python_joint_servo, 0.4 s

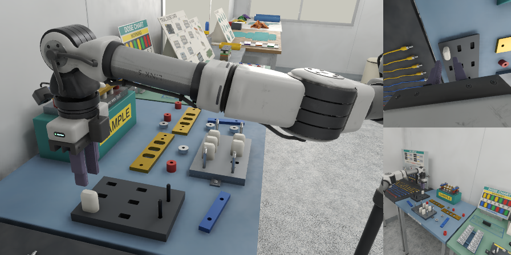R joints -52 99 87 58 83 97 -2, 847 248 102, 0 -1 -100, -8 -100 1, 28. Torso joints 597. Base. Camera 596 683 429, 13 -89 -44, -99 -16 4
arm.servo_j([-0.899, 1.732, 1.523, 1.004, 1.454, 1.697, -0.035])
arm.gripper.move(0.028)
torso.move(0.597)
base.move(0.000, 0.000, 0.000)

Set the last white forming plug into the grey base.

arm.servo_j([-0.903, 1.713, 1.535, 1.017, 1.468, 1.671, -0.040])
